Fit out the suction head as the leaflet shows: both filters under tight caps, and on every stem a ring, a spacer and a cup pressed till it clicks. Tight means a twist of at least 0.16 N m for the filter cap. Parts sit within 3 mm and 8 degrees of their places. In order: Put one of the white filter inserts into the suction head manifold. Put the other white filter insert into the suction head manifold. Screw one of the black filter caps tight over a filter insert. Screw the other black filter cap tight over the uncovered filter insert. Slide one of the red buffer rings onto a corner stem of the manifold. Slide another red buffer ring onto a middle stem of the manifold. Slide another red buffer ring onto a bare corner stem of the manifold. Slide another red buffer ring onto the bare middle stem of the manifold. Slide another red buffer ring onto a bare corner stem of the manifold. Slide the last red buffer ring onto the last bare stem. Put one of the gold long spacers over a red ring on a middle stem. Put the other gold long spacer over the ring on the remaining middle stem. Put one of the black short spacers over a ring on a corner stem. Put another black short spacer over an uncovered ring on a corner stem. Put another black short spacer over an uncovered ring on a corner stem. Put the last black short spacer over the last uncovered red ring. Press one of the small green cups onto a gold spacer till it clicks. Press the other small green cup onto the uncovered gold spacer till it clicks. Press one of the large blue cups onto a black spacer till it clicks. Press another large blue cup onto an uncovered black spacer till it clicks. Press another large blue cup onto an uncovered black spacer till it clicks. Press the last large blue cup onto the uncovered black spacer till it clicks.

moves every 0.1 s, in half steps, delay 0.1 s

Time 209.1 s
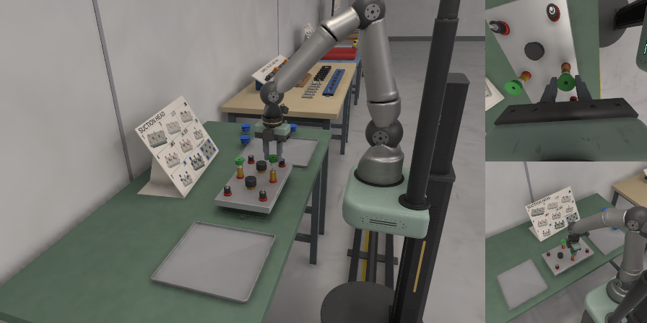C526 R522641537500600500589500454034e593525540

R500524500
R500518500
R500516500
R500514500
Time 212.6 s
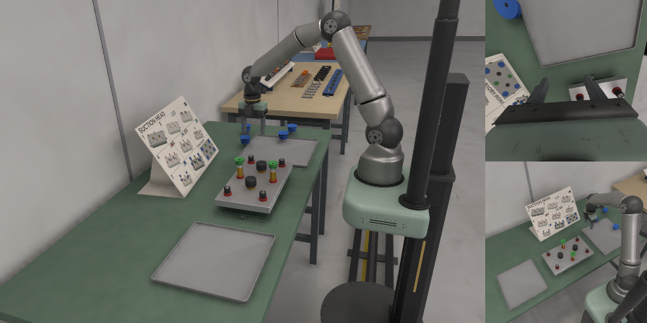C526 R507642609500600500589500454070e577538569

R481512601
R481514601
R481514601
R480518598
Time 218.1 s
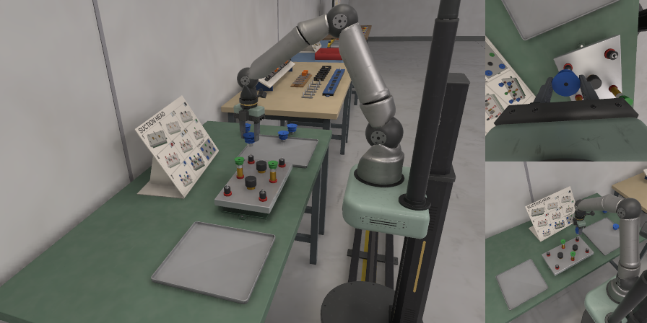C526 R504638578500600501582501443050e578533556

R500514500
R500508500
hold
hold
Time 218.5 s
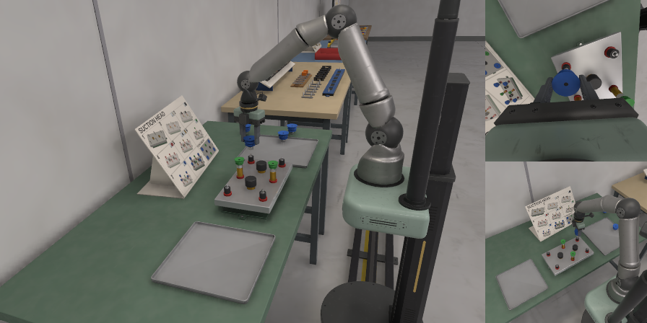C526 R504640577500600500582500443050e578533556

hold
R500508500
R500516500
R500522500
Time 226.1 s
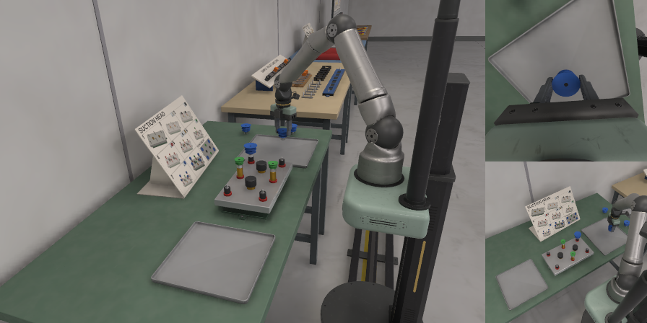C526 R541656634500600500573501432050e587539578

R486470403
R486470403
R489470403
R489470403
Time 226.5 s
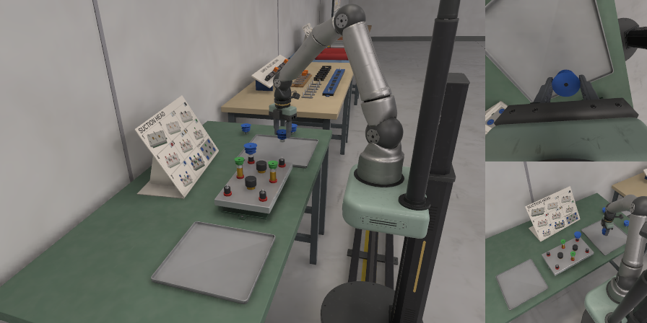C526 R539650615500600500574501432050e589533567

R487470402
R487470402
R487470402
R487470405
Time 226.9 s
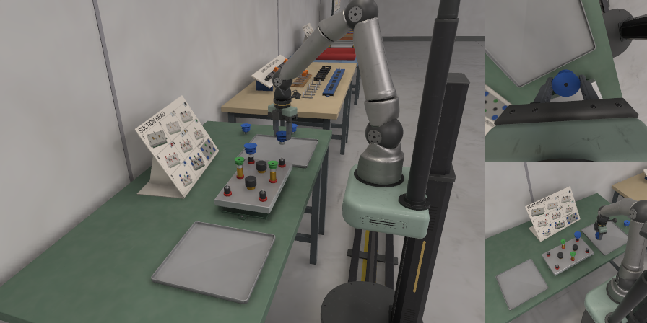C526 R536643590500600500573501432050e595526550

R487474405
R488480410
R490490421
R494504455
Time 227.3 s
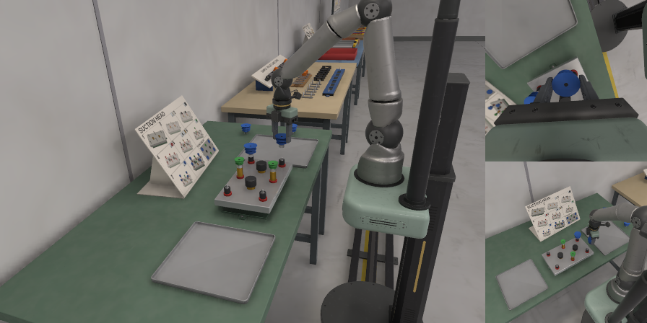C526 R533638572500600500573501432050e599525542

R497514485
R498514499
R500508500
hold
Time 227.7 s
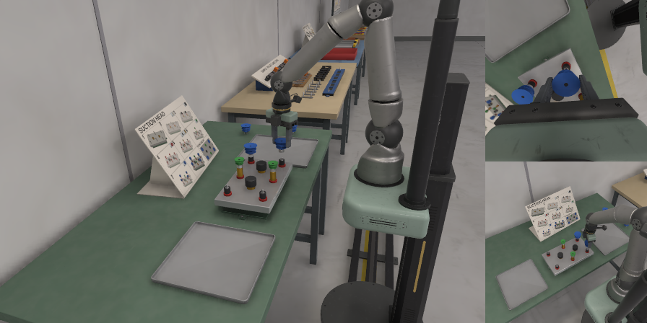C526 R533640566500600500574500432050e599525542

hold
hold
R500508500
R500518500
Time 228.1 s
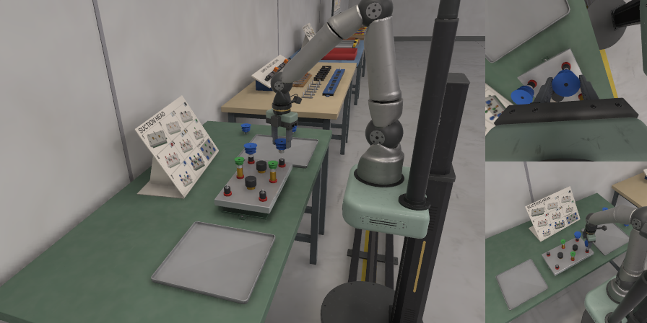C526 R533641566500600500574500432050e598525542

R500524500
R500524500
R500522500
R500518500
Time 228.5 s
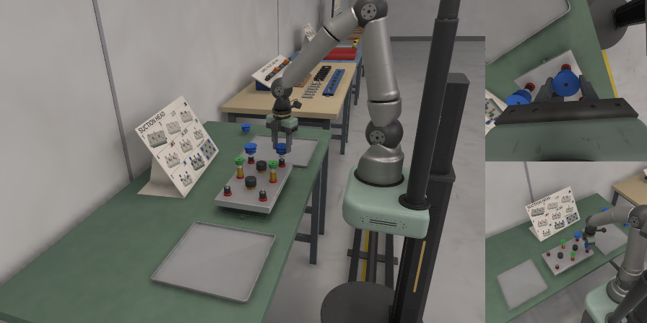C526 R533646566500600500574500432050e596525544

R499516502
R499514502
R499510502
hold
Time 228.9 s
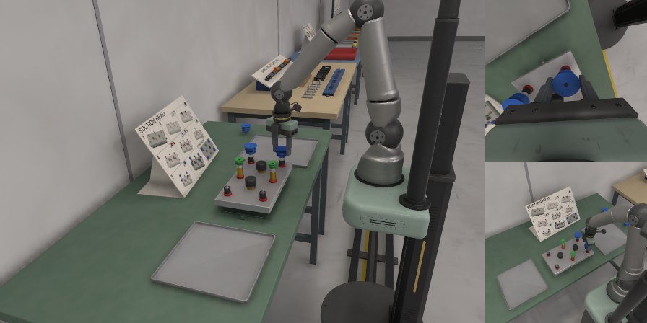C526 R533648566501600499574499432050e594526546

R499504502
R499498502
hold
hold
R497498500503500502514
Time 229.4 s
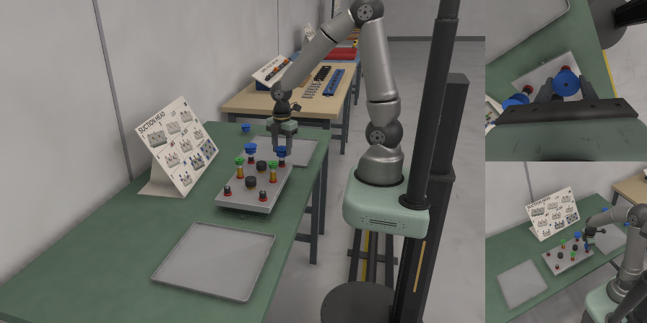C526 R533648566501600499574499432050e594526546

hold
R500498500
hold
R500498500500500500500
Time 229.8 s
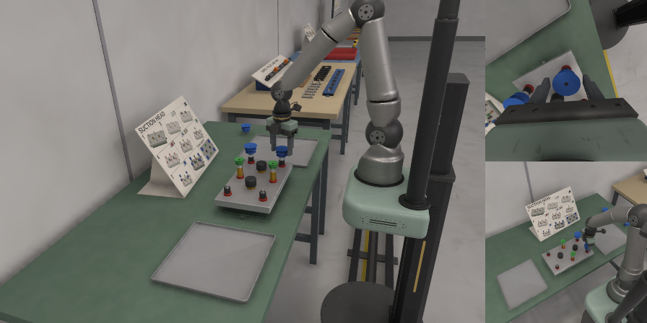C526 R533647566500600500574500432064e594526545

R500488500
R502474501
R501452506
R502436517500500500506
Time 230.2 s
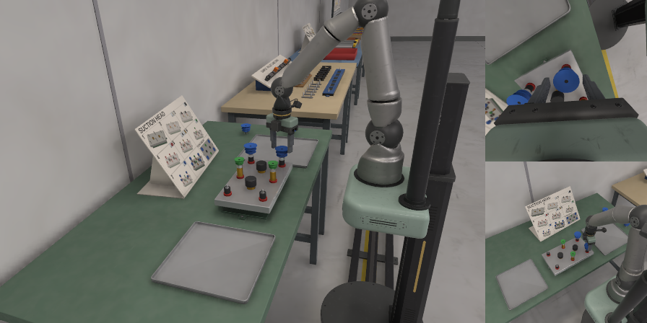C526 R533643567500600500574500432064e596525544

R512448550500502500500
R520474583
R520496599498502499500
R522508600500504500500
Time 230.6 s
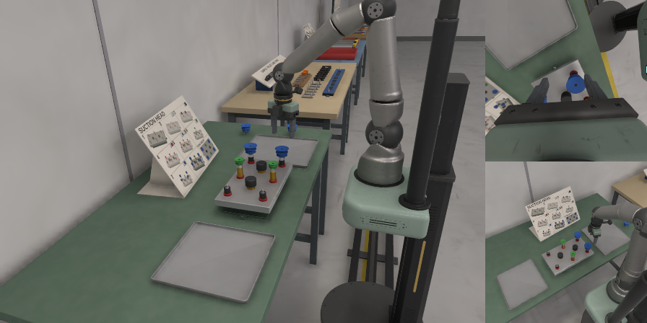C526 R535634580500600500573500432070e601524542

R523514598
R522516600501504498500
R521516601
R522516600502504501500e488518559
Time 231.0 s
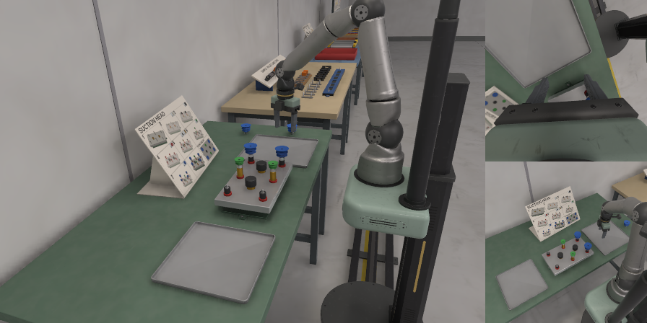C526 R541638605500600499571499429070e595527554

R523516598502504501500
R522516600
R519518600500502500500
R522518600500504500500
